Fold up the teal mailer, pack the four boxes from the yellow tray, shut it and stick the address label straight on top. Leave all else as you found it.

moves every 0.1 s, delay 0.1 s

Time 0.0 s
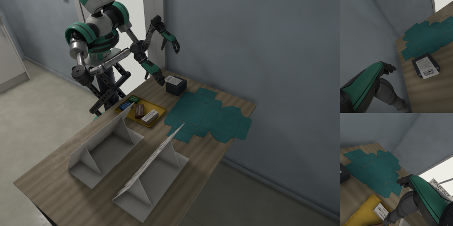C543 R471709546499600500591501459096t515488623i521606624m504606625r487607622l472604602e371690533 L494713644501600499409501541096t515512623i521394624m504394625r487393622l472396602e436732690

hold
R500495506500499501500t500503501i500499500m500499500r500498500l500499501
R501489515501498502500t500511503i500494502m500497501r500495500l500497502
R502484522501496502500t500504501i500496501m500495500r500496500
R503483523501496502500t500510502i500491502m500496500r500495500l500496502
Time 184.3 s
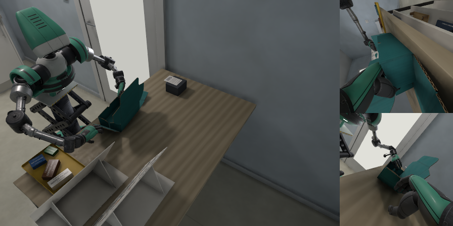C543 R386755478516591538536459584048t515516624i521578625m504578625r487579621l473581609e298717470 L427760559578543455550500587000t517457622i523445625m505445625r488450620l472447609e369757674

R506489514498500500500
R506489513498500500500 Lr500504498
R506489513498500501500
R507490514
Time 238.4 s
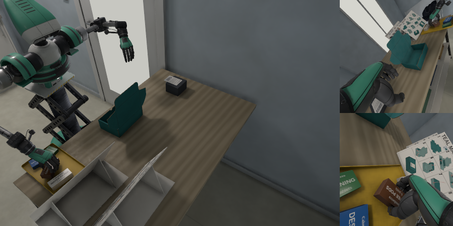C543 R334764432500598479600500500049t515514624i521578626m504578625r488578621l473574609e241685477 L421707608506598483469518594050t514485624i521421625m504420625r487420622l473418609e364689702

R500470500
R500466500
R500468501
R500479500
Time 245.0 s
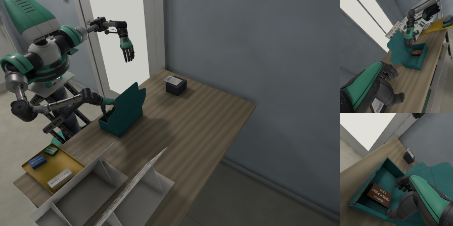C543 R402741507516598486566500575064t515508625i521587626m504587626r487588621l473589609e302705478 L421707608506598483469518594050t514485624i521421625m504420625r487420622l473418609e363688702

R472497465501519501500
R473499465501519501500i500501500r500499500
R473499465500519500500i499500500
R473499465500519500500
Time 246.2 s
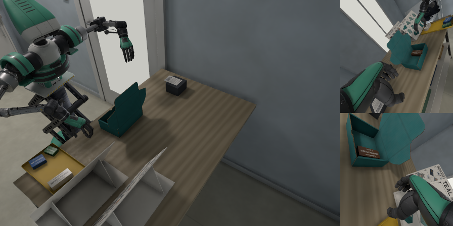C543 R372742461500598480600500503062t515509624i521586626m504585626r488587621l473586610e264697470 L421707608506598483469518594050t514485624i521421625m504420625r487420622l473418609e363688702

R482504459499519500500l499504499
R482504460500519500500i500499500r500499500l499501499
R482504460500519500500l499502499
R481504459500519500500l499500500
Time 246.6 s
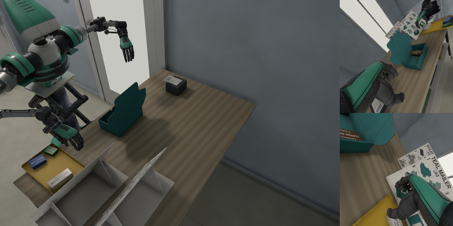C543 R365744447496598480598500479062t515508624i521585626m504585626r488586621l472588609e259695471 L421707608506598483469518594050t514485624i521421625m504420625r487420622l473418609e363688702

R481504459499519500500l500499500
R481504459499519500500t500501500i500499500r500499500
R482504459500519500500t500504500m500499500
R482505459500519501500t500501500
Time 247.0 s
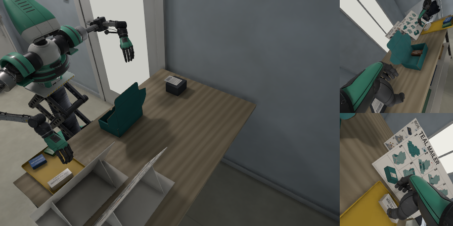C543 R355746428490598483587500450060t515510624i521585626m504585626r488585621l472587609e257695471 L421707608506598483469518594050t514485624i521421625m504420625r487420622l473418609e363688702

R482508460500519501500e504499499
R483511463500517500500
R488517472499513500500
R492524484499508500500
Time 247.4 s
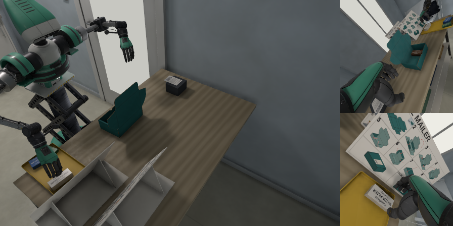C543 R349752415486598485574501433060t515510624i521585626m504585626r488585621l472587609e259695471 L421707608506598483469518594050t514485624i521421625m504420625r487420622l473418609e363689702

R497518494
hold
R500500500
hold
hold
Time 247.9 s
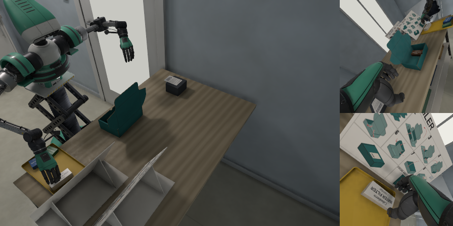C543 R348755414486598485573500432060t515510624i521585626m504585626r488585621l472587609e260696471 L421707608506598483469518594050t514485624i521421625m504420625r487420622l473418609e363689702

hold
R500510500
R501519500500499500500
R501523500
R501520500500499500500
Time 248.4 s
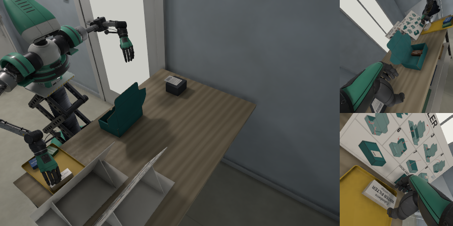C543 R349760414486598485574500432060t515510624i521585626m504585626r488585621l472587609e261698471 L421707608506598483469518594050t514485624i521421625m504420625r487420622l473418609e363689702

R500518500
R500516500
R500510500
hold
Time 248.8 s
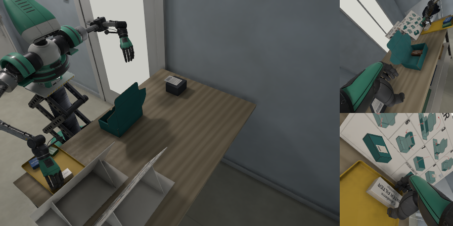C543 R349767414486598485574500433060t515510624i521585626m504585626r488585621l472587609e262700471 L421707608506598483469518594050t514485624i521421625m504420625r487420622l473418609e363689702

hold
Rt500502500i500498500m500497500r500497500l500497500
Rt500508500i500493500m500491500r500492500l500491500
Rt500512500i500489500m500488500r500488500l500488500
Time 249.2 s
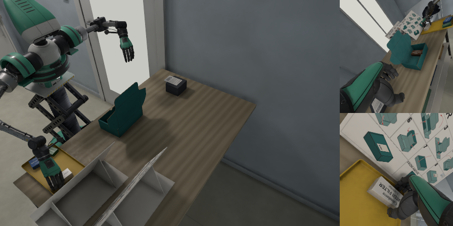C543 R349767414486598485574500433054t515512624i521582626m504581626r488582622l473583609e262700471 L421707608506598483469518594050t514485624i521421625m504420625r487420622l473418609e363689702

Rt500511500i500489500m500488500r500488500l500489500
Rt500508500i500494500m500494500r500495500l500495500
Rt500500499i500498499m500498499r500499500l500495500
Rt500508499i500496499m500498499r500499500
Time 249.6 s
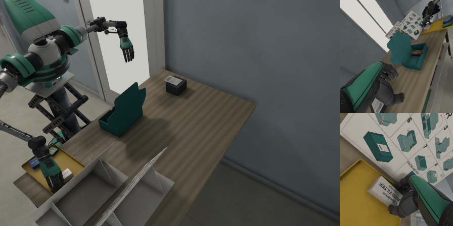C543 R349767414486598485574500433042t515517625i521574626m504573626r487573622l473573609e262700471 L421707608506598483469518594050t514485624i521421625m504420625r487420622l473418609e363689702

Rt501515497i500493498m500496498
Rt501519496i500492498m500495498r500498499
Rr500497499
Rt500518497i500490499m501494499l500498500
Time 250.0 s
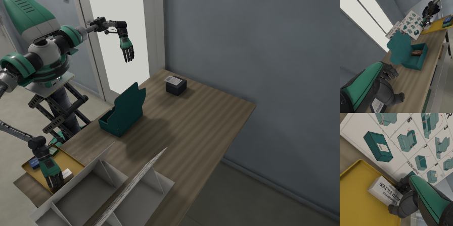C543 R349768414486598485574500433040t516518624i521573625m504574625r487574622l473570609e262700471 L421707608506598483469518594050t514485624i521421625m504420625r487420622l473418609e363689702

Rr500498500
hold
Ri500490498
R500494500
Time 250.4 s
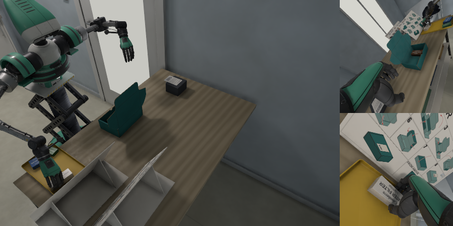C543 R349767414486598485574500433040t516518624i521573626m504573626r487574622l473568609e262700471 L421707608506598483469518594050t514485624i521421625m504420625r487420622l473418609e363689702

R500488500
R500483500
R499482501
R500476501
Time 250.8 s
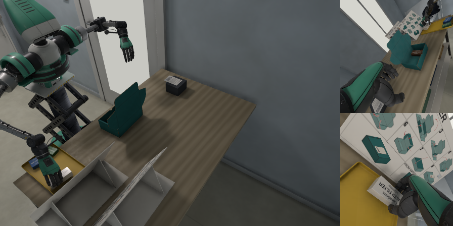C543 R349761414486598485574500433040t516518625i521573626m504573626r487574622l473568609e261698471 L421707608506598483469518594050t514485624i521421625m504420625r487420622l473418609e363689702

R500470500
R500466500
R500467500
R499479500
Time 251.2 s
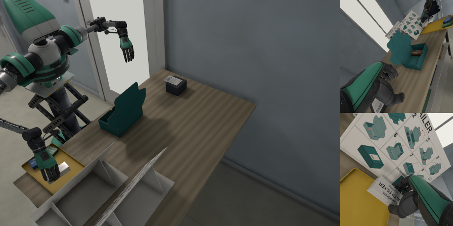C543 R349748414486598484574500433040t516518625i521573626m504573626r487574622l473568609e259696471 L421707608506598483469518594050t514485624i521421625m504420625r487420622l473418609e363689702

hold
hold
hold
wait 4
R508498518500493500500
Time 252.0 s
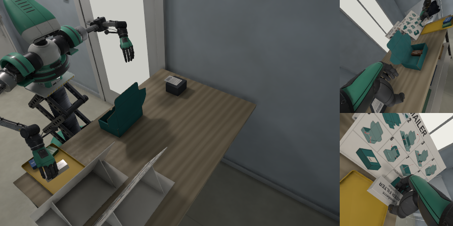C543 R349748414486598485574500433040t516518625i521573626m504573626r487574622l473568609e259695471 L421707608506598483469518594050t514485624i521421625m504420625r487420622l473418609e363689702

R516496535500486500500
R520494545500483500500t499518496m500494498r501497499
R519494545500483500500
R519494544500483500500
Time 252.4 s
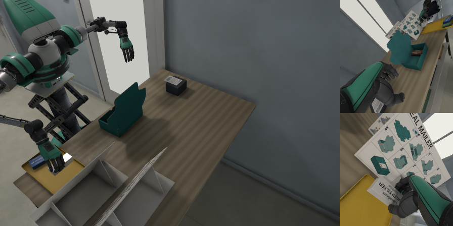C543 R355746427489598482585500447040t515518624i521573626m504573626r488573621l473568609e258695471 L421707608506598483469518594050t514485624i521421625m504420625r487420622l473418609e363689702

R519494543501483500500
R520494544501483500500
R520495544501482500500
R520495544500482500500e508501499
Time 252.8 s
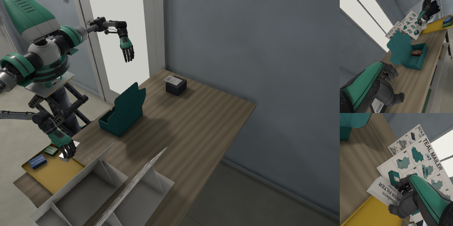C543 R364744445493598480595500469040t515518624i521573626m504573626r488573621l473568609e260696471 L421707608506598483469518594050t514485624i521421625m504420625r487420622l473418609e363689702

R519494544500483500500e511499498
R520494544500483500500e513501498
R519495544501483500500e516506499
R520494543501483500500
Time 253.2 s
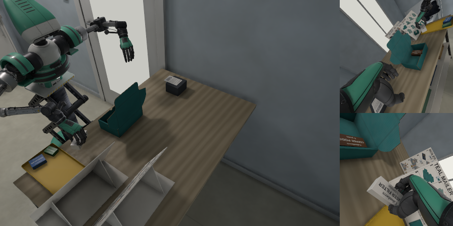C543 R372742463498598479600501494040t515518624i521573626m504573626r488573621l473568609e265697470 L421708608506598483469518594050t514485624i521421625m504420625r487420622l473418609e363689702

R520495543501483500500
R522497542500483500500
R525497540500483499500
R528497539500482500500
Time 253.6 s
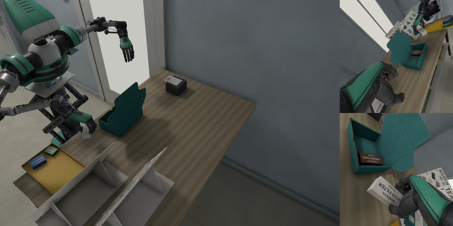C543 R381740480503598479598501518040t515518624i521573626m504573626r488573621l473568609e275700470 L421707608506598483469518594050t514485624i521421625m504420625r487420622l473418609e363688702

R529498538500482500500
R530499537501483500500
R530499537501483500500e536505509
R530498537500483499500e537503511
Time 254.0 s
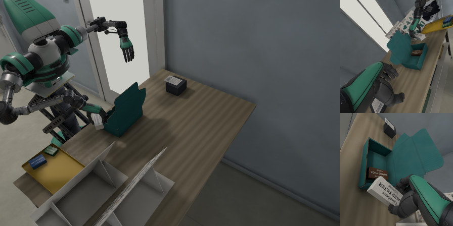C543 R396740497508598482589501545040t515518624i521573626m504573626r488573621l473568609e290704473 L421707608506598483469518594050t514485624i521421625m504420625r487420622l473418609e363688702

R530499537500483499500e537503513
R530499536500483500500
R530499537500483500500
R530498537500483499500
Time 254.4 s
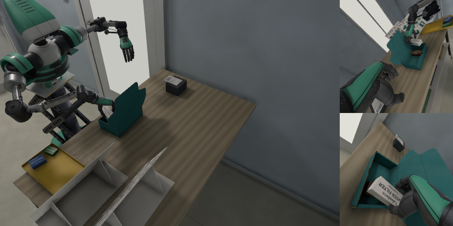C543 R407740510512598484578501563040t515518624i521573626m504573626r488573621l473568609e306705479 L421707608506598483469518594050t514485624i521421625m504420625r487420622l473418609e363689702

R530500537500483499500
R529501535500483499500
R527505533500485500500
R519517524500489500500
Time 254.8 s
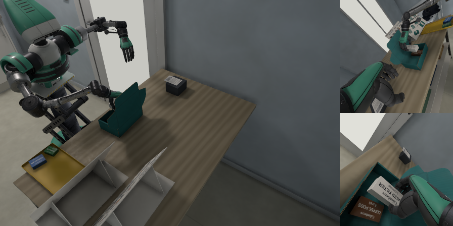C543 R420740525516598487560500580040t515518624i521573626m504573626r488573621l473568609e322705490 L421707608506598483469518594050t514485624i521421625m504420625r487420622l473418609e363689702

R511529514500494499500
R504535504e501512506
R501535500
R499534499500500500500
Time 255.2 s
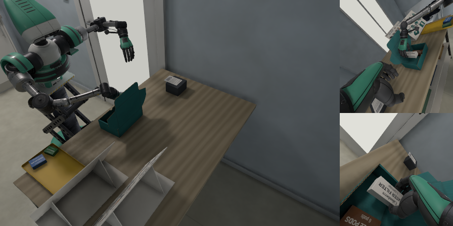C543 R424752530517598489554500584040t515518624i521573626m504573626r488573621l473568609e324710495 L421707608506598483469518594050t514485624i521421625m504420625r487420622l473418609e363689702

R499533501
R500527500
R500520500
R500513499
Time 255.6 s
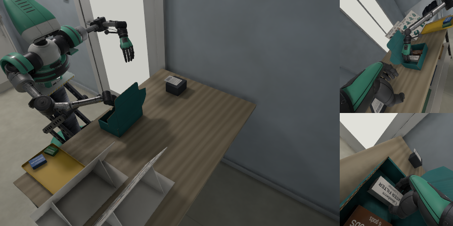C543 R424764530517598489554500584040t515518624i521573626m504573626r488573621l473568609e324715497 L421708608506598483469518594050t514485624i521421625m504420625r487420622l473418609e363689702

R499509500
R499505500
hold
hold
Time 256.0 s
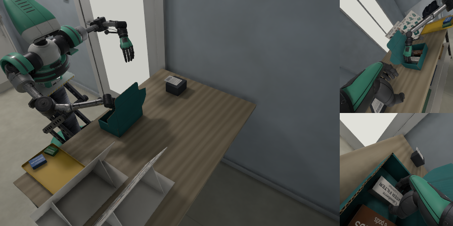C543 R424768530517598489554500584042t515516624i521573626m504573626r488573621l473568609e324716497 L421707608506598483469518594050t514485624i521421625m504420625r487420622l473418609e363689702

Rt500509498i500495499m500497499r500499500
Rt501500500i500499500m500499500r500499500
Rt500499500i500501500m500501500r500501500l500501500
Rt500499500i500502500m500502500r500502500l500502500
Rt500499500i500503500m500503500r500503500l500503500
Rt500498500i500503500m500503500r500503500l500504500
Rt500494500i500508500m500507500r500507500l500512500
Rt500496500i500506500
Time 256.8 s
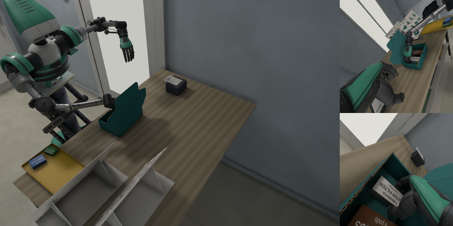C543 R424768530517598489554500584053t515512624i521580626m504580626r488580622l473578610e324716497 L421707608506598483469518594050t514485624i521421625m504420625r487420622l473418609e363689702

hold
Rl500505500
R500495500r500501500
R500486500
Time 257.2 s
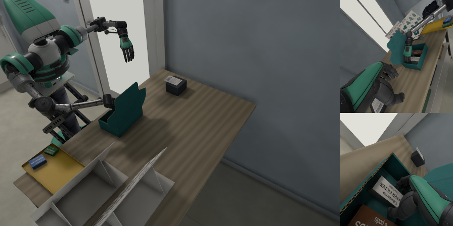C543 R424767530517598489554500584056t515511624i521582626m504582626r488582621l472585609e324716497 L421707608506598483469518594050t514485624i521421625m504420625r487420622l473418609e363689702

R500476500
R500469501
R499463500e501483493
R498457498500501500500e500480491
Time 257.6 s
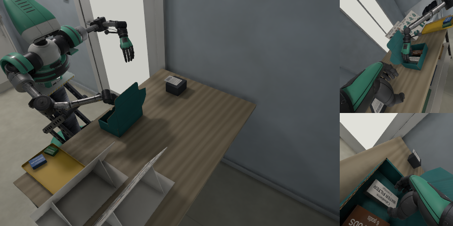C543 R424756530518598489554500584056t515511624i521582626m504582626r488583621l473585609e324711495 L421707608506598483469518594050t514485624i521421625m504420625r487420622l473418609e363689702

R490459492500505500500i500501500m500501500r500501500
R478468483501511500500
R466481475501516500500t500499500i500501500l500501500
R461493471500518500500
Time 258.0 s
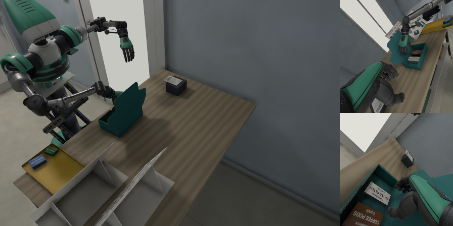C543 R416742524516598487565500576057t515511624i521583626m504583626r488583621l472585609e316706486 L421708608506598483469518594050t514485624i521421625m504420625r487420622l473418609e363689702

R460501470500519501500i500501500m500501500r500501500
R460504469500519501500
R460504469500520501500t500499500i500501500r500501500l500501500
R460504470500520501500i500501500m500501500e454491481
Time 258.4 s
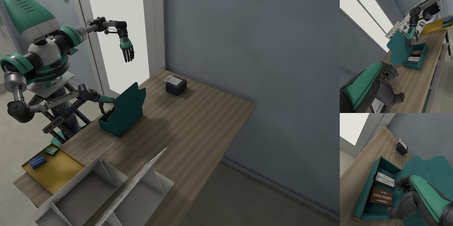C543 R399743512512598483583500556059t515510624i521583626m504584626r488584621l472586609e297706476 L421707608506598483469518594050t514485624i521421625m504420625r487420622l473418609e363689702

R460503470500519501500t500499500i500501500r500501500l500501500e455490485
R460502469500519500500i500501500
R460503469500520500500t500499500i500501500m500501500r500502500l500501500
R461504469500520501500i500501500r500501500
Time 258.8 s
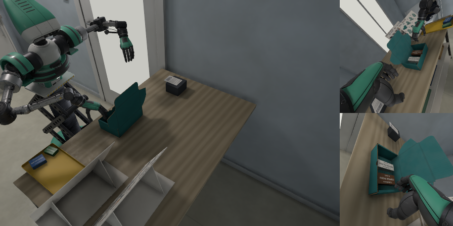C543 R382744499507598480595499530060t515509624i521585626m504585626r488585621l472588609e277702471 L421707608506598483469518594050t514485624i521421625m504420625r487420622l473418609e363688702

R461504470500519501500t500499500i500501500m500502500r500501500
R460503469500519501500t500499500i500501500m500501500
R460503469500519500500t500498500i500501500m500501500r500501500l500501500
R460503469500520501500
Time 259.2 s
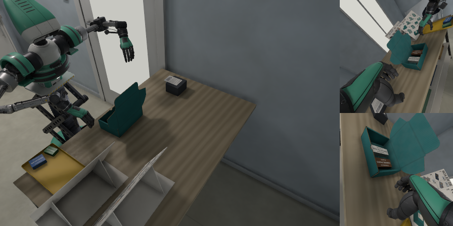C543 R366746487501598479600500503063t515508624i521586626m504586626r488586621l472589609e259696471 L421707608506598483469518594050t514485624i521421625m504420625r487420622l473418609e363688702

R460503469500520501500i500501500m500501500r500501500
R461503469500519500500r500501500
R460503469500519500500t500499500i500502500m500501500r500501500l500501500
R460503469500520501500m500501500r500501500
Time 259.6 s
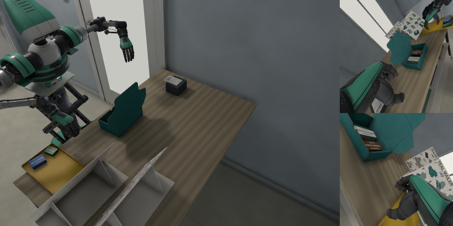C543 R349747474496598480597499476065t515507624i521587626m504587626r488587621l472590609e244687475 L421707608506598483469518594050t514485624i521421625m504420625r487420622l473418609e363688702

R460503469500520501500t500499500m500501500r500501500
R461503469500519500500t500499500m500501500r500501500e472483516
R460503469500519500500t500499500i500501500m500501500r500501500l500502499
R460503469500520500500t500499500m500501500r500501500
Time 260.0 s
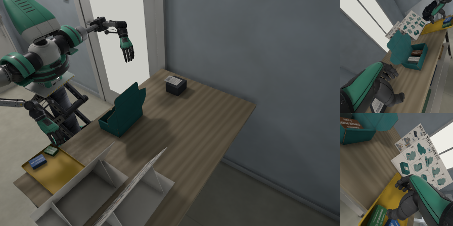C543 R332748462490598482587499450067t515506624i521588626m504588626r488588621l473589609e233679482 L421708608506598483469518594050t514485624i521421625m504420625r487420622l473418609e363689702

R460505469500519501500t500499500m500501500r500501500
R462507470500518501500t500499500m500501500r500501500
R469513475500515501500
R480521484500510500500
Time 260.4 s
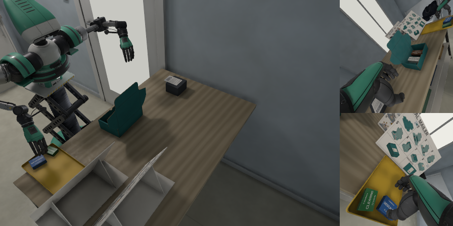C543 R317752451485598485571500430069t515505624i521589626m504589625r488589621l473588610e227673487 L421707608506598483469518594050t514485624i521421625m504420625r487420622l473418609e363689702

R490522492500505500500
R497513497
hold
hold
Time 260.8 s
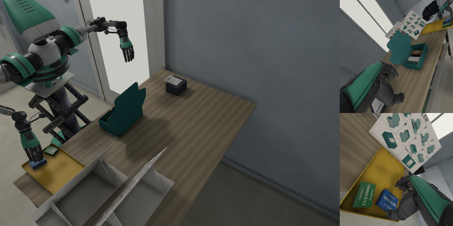C543 R314758448485598486568500427069t515505624i521589626m504589625r488589621l473588610e228674487 L421707608506598483469518594050t514485624i521421625m504420625r487420622l473418609e363689702

hold
hold
R496508497500501500500
R493517495
R493520495
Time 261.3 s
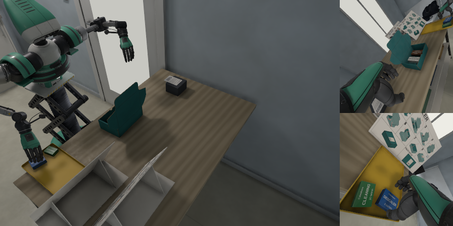C543 R313761448485598486567500426069t515505624i521589626m504589625r488589621l473588610e228674486 L421707608506598483469518594050t514485624i521421625m504420625r487420622l473418609e363689702

R497517498
R499514499
R501512499
R503508496
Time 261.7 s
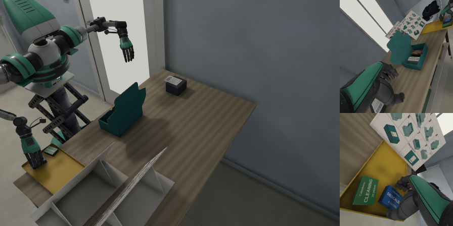C543 R312767447485598486567500426069t515505624i521589626m504589625r488589621l473588610e230676485 L421707608506598483469518594050t514485624i521421625m504420625r487420622l473418609e363689702

R505505495
R505504495
R504506496
hold
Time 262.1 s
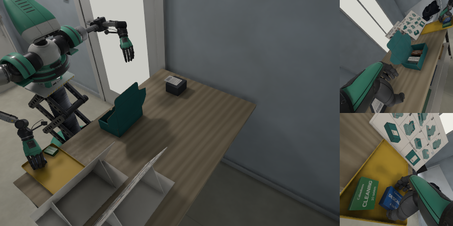C543 R314769445485598486567500426069t515504624i521589626m504589625r488589621l473588610e232678483 L421707608506598483469518594050t514485624i521421625m504420625r487420622l473418609e363689702

R501502499
hold
Ri500495500m500494500r500494500l499498500
Ri500490500m500489500r500489500l499492500
Ri500489500m500488500r500488500l499492499
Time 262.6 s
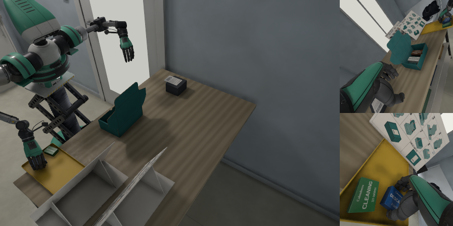C543 R314770445485598486567500426064t515504624i521584626m504583626r488584621l473584611e232679482 L421707608506598483469518594050t514485624i521421625m504420625r487420622l473418609e363689702

Rt500502500i500501500m500501500r500496500l500498498
Rt500507500i500502499m500504499
Rt501513500i499500500m500502499l500502500
Rt501520498i499491499m500495499r500498500l500498500
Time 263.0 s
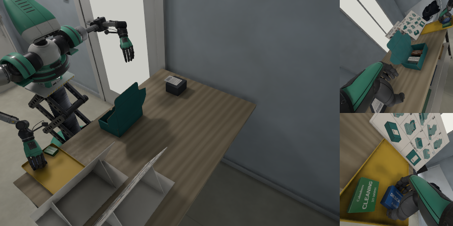C543 R314770445485598486567500426056t515510624i521581625m504582625r488579621l473581609e232679482 L421707608506598483469518594050t514485624i521421625m504420625r487420622l473418609e363689702

Rt501518498i500490499m500493499r500496500l500496500
Rt500516498i500488499m500492500r500493500l500494500
Ri500488499r500497500
Rt500516498
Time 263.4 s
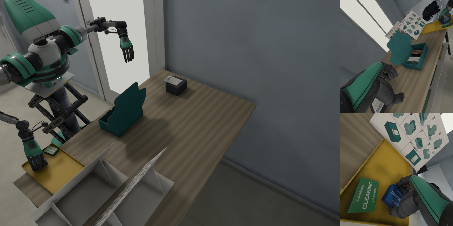C543 R314770444485598486567500426050t516514624i521579625m504578625r487577622l473575609e232679482 L421707608506598483469518594050t514485624i521421625m504420625r487420622l473418609e363689702

Rt500517498m500495499r500497499
Rr500498499
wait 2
R499493500
R499487500
R500484500
R500483501
